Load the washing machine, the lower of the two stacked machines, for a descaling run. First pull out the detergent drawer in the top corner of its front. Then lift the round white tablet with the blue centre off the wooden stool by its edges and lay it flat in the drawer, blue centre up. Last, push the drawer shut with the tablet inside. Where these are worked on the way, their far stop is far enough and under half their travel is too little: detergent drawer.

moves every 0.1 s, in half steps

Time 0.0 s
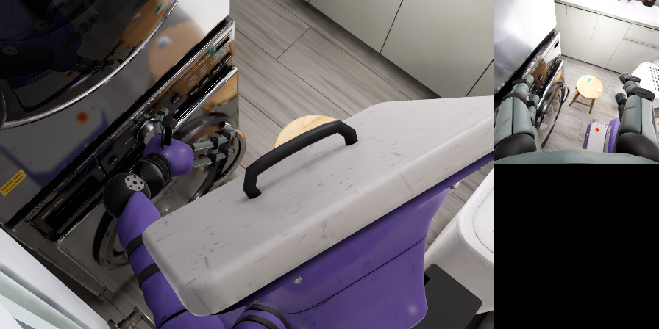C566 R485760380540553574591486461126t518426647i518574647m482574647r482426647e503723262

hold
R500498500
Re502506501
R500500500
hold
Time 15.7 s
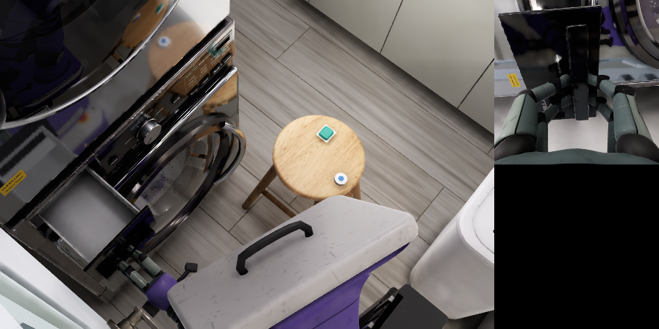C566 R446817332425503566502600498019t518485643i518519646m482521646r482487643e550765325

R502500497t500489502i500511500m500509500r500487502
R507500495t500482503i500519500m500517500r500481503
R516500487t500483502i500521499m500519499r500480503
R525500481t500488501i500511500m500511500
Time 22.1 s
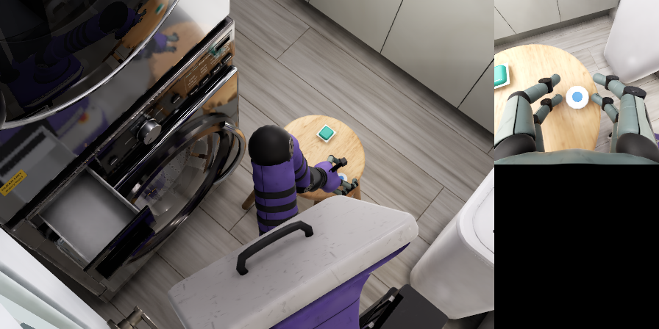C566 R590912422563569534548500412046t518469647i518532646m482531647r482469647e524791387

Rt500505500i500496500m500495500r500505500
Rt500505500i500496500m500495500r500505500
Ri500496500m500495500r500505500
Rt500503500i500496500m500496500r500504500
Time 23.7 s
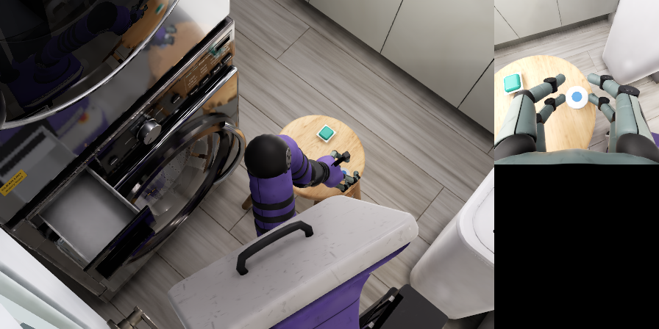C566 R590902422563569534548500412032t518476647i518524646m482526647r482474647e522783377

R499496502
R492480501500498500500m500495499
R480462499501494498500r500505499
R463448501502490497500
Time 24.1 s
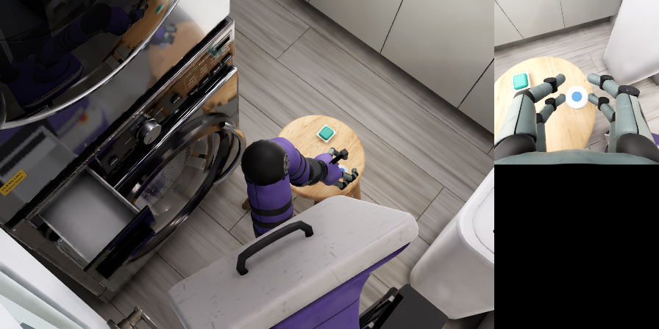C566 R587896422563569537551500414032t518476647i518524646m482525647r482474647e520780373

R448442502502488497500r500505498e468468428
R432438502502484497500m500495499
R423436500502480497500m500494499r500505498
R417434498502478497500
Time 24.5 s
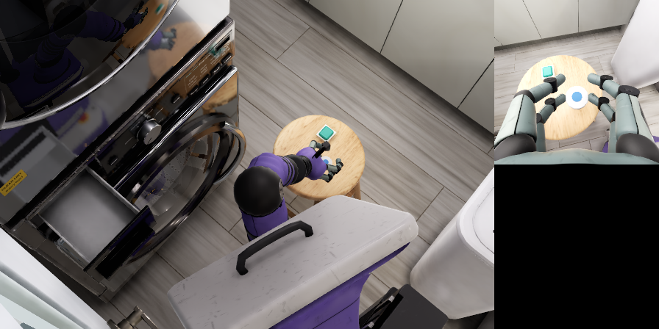C566 R571882423558567547562501421032t518476647i518524646m482525647r482475647e516772354

R414434496502478497500r500506498
R417434492501476498500
R418434488501476498500m500494499
R417432485500476500500m500493499r500506499
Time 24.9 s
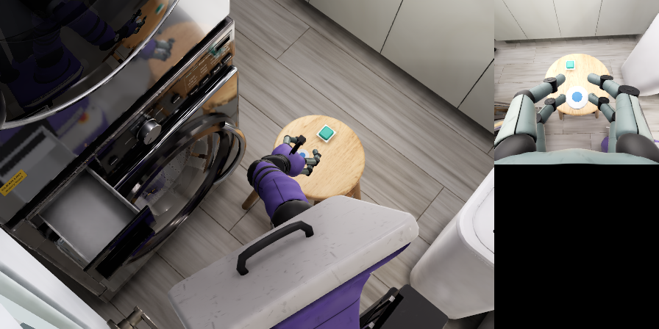C566 R552867421550565557575501434032t518476647i518524646m482526647r482475646e533765333

R417432485498474499500
R420432482498474499500m500493498
R419432479499474502500m500493498
R420430475499474502500r500507499
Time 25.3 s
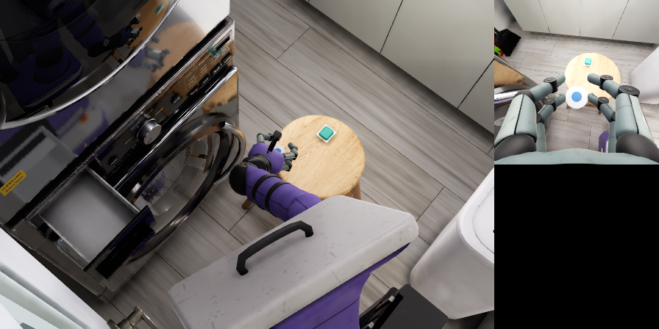C566 R533852417537566565587500450032t518476647i518524646m482525647r482474647e554766323

R422430473498472499500m500493498
R421432471500472500500
R422432469499472502500r500508498
R423432465497472500500
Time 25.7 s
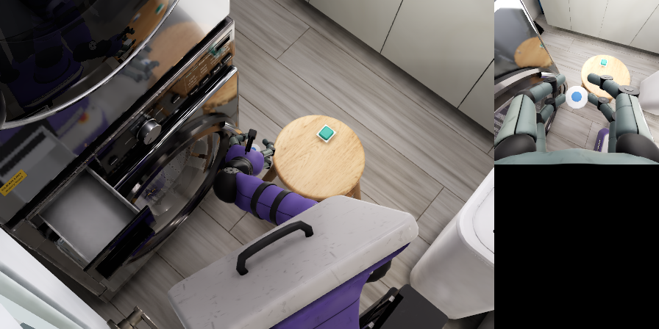C566 R515837410522567571595500470032t518476647i518524646m482525647r482474647e565769320

R425432463500472500500
R426432461500472500500
R427432460500472500500r500508498
R427432460500472500500m500492497r500509498
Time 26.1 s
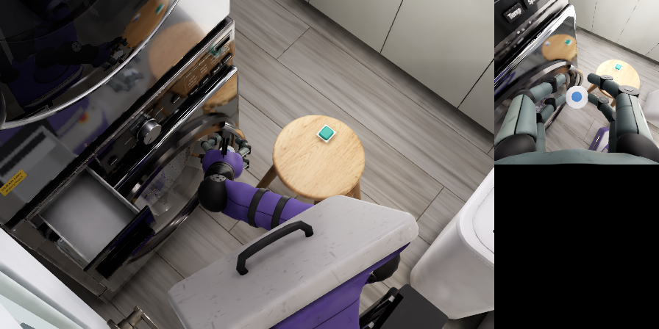C566 R498822401507567574600500491032t518476647i518524646m482525647r482475647e570770321

R428432458502472501500e503502518
R428432456502472501500
R429432454502472501500
R431434452503472500500
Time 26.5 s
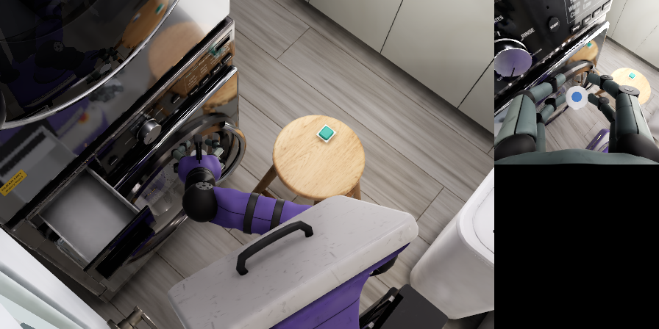C566 R482807391491567574599500512032t518476647i518524646m482525646r482475647e569770324

R432434454503472500500r500509497
R430436450502472501500
R430438447502470501500r500510497
R428442446502470501500m500491498
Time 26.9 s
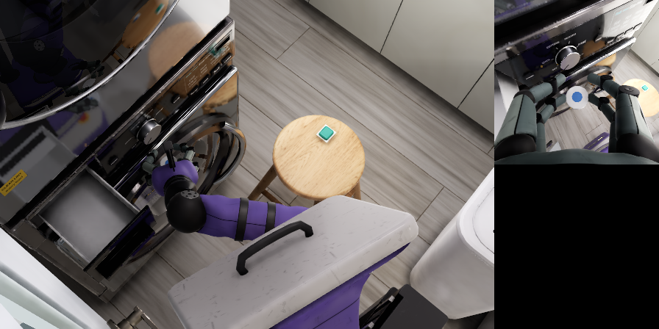C566 R466793380474565571594500534032t518476647i518524646m482525646r482475646e564768326

R426450442500470500500
R425460437496468499500
R424470435492466497500m500490498
R425486433489466494500
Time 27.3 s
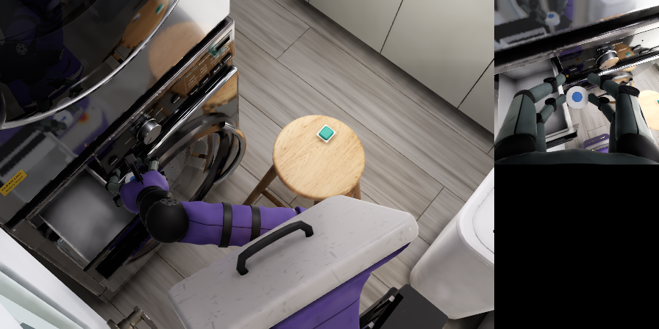C566 R449786365460569560583500556032t518476647i518524646m482525646r482475646e555766327

R425500433486468492500
R429514441486470489500
R432528451487474487500
R441542471489480491500m500489498
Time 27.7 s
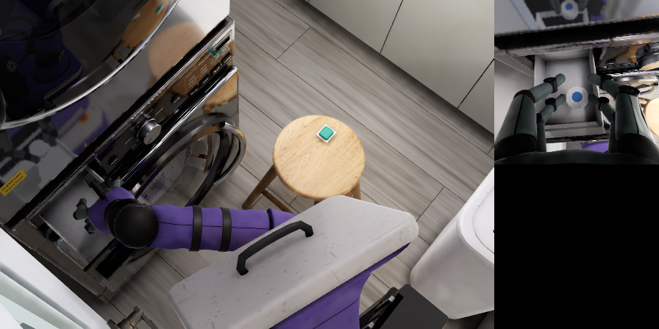C566 R433790353455578544569499572032t518476647i518524646m482525647r482475646e542764326

R451550491492486494500r500510498
R461552510
R468552521
R477546523m500489497
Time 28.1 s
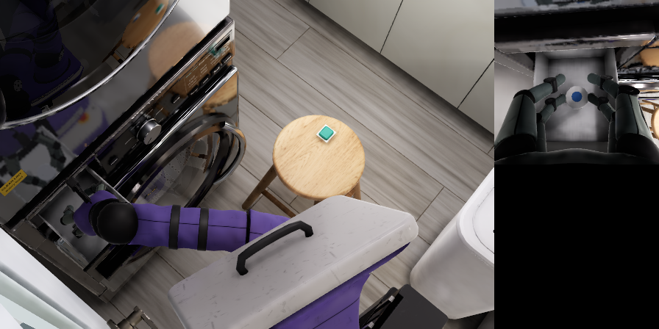C566 R425802355455580540566500575032t518476647i518524646m482525647r482475647e535764325

R479540519
R483532515
R486526512
R491520508
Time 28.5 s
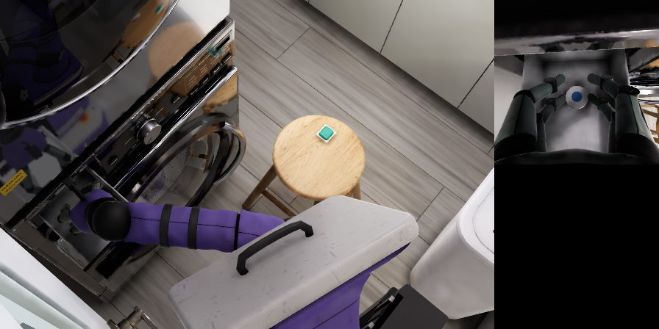C566 R421809359455580540566500575032t518476647i518524646m482525647r482475647e532764325

R492516507
Rm500489496r500511497
hold
hold
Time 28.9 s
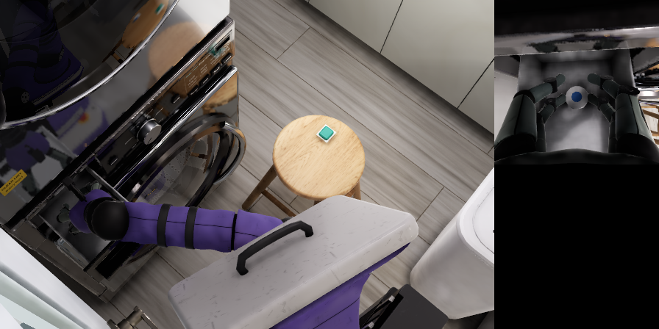C566 R420810359455580540566500575032t518476647i518524646m482524647r482475647e531765325

hold
Rt500497500i500503500m500492497r500509497
Rt500492500i500508500m500498498r500502498
Rt500489499i500510500m500502498r500498498
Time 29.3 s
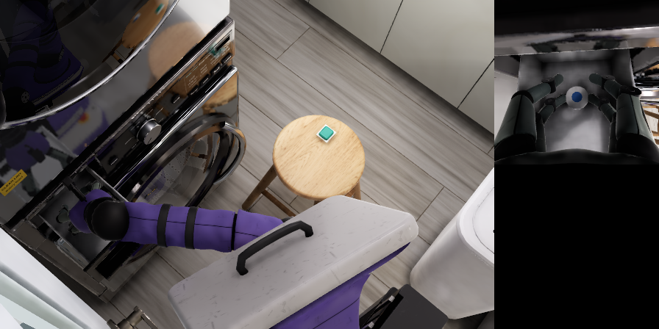C566 R420810359455580540566500575041t518471647i518528646m482525646r482475646e531765325

Rt500492500m500504499r500496499
Ri500505500m500505499r500495499
Rm500506500r500494500
Rm500506501r500494501
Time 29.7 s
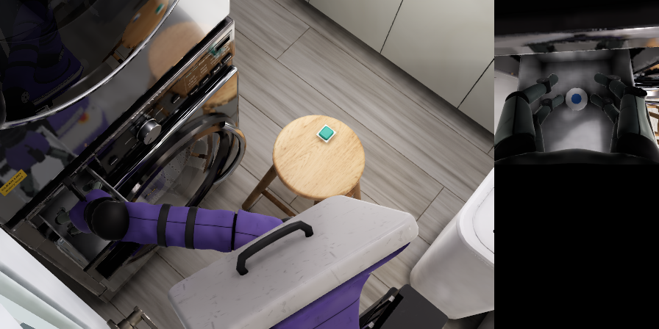C566 R420810359455580540566500575054t518465647i518535646m482531645r482469645e531765325

Rm500505502
Rr500497501
hold
hold
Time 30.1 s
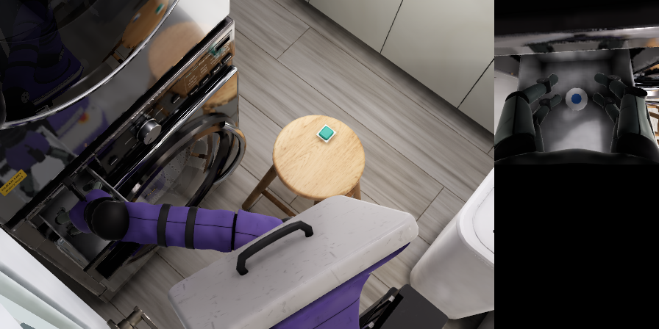C566 R420810359455580540566500575054t518465647i518535646m482535647r482466646e531765325

R507488495
R513474490
R520458485
R525450479
